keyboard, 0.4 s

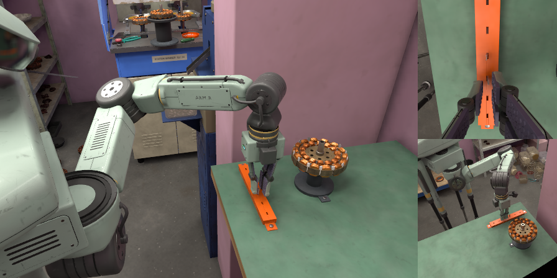R 110 512 582, 0 100 0, 98 0 19, 12. Camera 557, -1 54 84, 100 3 0

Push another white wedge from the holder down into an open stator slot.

> f3 w1 x12
